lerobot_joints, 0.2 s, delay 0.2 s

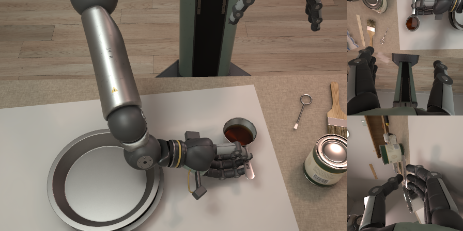R joints 65 17 -85 38 -46 56 -156, 642 6 54, -8 94 -33, 2 -33 -95, 6, tips 0 -13 144, 23 11 146, 0 11 146, -23 11 146. L joints 139 13 -121 104 -61 42 -91, 483 45 328, 0 0 -100, 0 -100 0, 126, tips 0 76 145, 23 -74 147, 0 -74 147, -23 -74 147. Torso joints 695. Camera 1016 -149 781, -56 0 -83, 2 100 -1
{"right_j1.pos": 64.9, "right_j2.pos": 17.3, "right_j3.pos": -85.2, "right_j4.pos": 38.5, "right_j5.pos": -46.1, "right_j6.pos": 55.9, "right_j7.pos": -156.2, "right_grip.pos": 5, "right_thumb_x.pos": 0.0, "right_thumb_y.pos": -13.4, "right_thumb_z.pos": 144.4, "right_index_x.pos": 23.0, "right_index_y.pos": 10.8, "right_index_z.pos": 146.4, "right_middle_x.pos": 0.0, "right_middle_y.pos": 10.8, "right_middle_z.pos": 146.4, "right_ring_x.pos": -23.0, "right_ring_y.pos": 10.8, "right_ring_z.pos": 146.4, "left_j1.pos": 139.2, "left_j2.pos": 13.0, "left_j3.pos": -120.6, "left_j4.pos": 104.1, "left_j5.pos": -61.1, "left_j6.pos": 42.0, "left_j7.pos": -91.1, "left_grip.pos": 100, "left_thumb_x.pos": 0.0, "left_thumb_y.pos": 75.8, "left_thumb_z.pos": 144.9, "left_index_x.pos": 23.0, "left_index_y.pos": -74.1, "left_index_z.pos": 146.5, "left_middle_x.pos": 0.0, "left_middle_y.pos": -74.1, "left_middle_z.pos": 146.5, "left_ring_x.pos": -23.0, "left_ring_y.pos": -74.1, "left_ring_z.pos": 146.5, "t1.pos": 695.0}

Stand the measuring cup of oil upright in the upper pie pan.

{"right_j1.pos": 65.3, "right_j2.pos": 17.2, "right_j3.pos": -87.2, "right_j4.pos": 38.7, "right_j5.pos": -43.3, "right_j6.pos": 58.0, "right_j7.pos": -152.1, "right_grip.pos": 0, "right_thumb_x.pos": 0.0, "right_thumb_y.pos": -9.3, "right_thumb_z.pos": 144.9, "right_index_x.pos": 23.0, "right_index_y.pos": 4.8, "right_index_z.pos": 146.5, "right_middle_x.pos": 0.0, "right_middle_y.pos": 4.9, "right_middle_z.pos": 146.5, "right_ring_x.pos": -23.0, "right_ring_y.pos": 6.1, "right_ring_z.pos": 146.7, "left_j1.pos": 139.1, "left_j2.pos": 13.0, "left_j3.pos": -120.6, "left_j4.pos": 104.2, "left_j5.pos": -61.0, "left_j6.pos": 41.8, "left_j7.pos": -91.0, "left_grip.pos": 100, "left_thumb_x.pos": 0.0, "left_thumb_y.pos": 75.8, "left_thumb_z.pos": 144.9, "left_index_x.pos": 23.0, "left_index_y.pos": -74.1, "left_index_z.pos": 146.5, "left_middle_x.pos": 0.0, "left_middle_y.pos": -74.1, "left_middle_z.pos": 146.5, "left_ring_x.pos": -23.0, "left_ring_y.pos": -74.1, "left_ring_z.pos": 146.5, "t1.pos": 695.9}
